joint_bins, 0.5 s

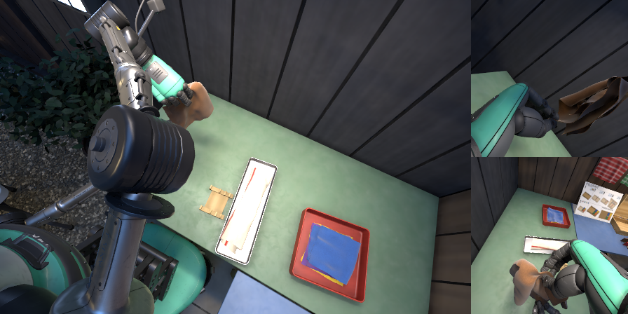R joints 122 -6 -119 60 104 -107 168, 546 -20 1097, 32 -3 -95, -30 -95 -7, 0, tips 15 41 123, 24 54 125, 6 53 124, -10 43 56, -22 41 51. L joints -1 7 -26 106 -64 -15 158, 531 18 944, 65 -76 3, -76 -65 0, 0, tips 13 -39 125, 23 -47 124, 4 -48 126, -13 -47 122, -28 -48 109. Torso joints 286. Base. Camera 238 -305 1560, 41 15 -90, 45 -89 5

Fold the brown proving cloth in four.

129 159 137 171 98 147 82 0 128 128 128 128 128 128 128 128 128 128 128 128 128 128 128 150 186 112 141 214 132 97 2 128 128 128 128 128 128 128 128 128 128 128 128 128 128 128 129 128 128 128
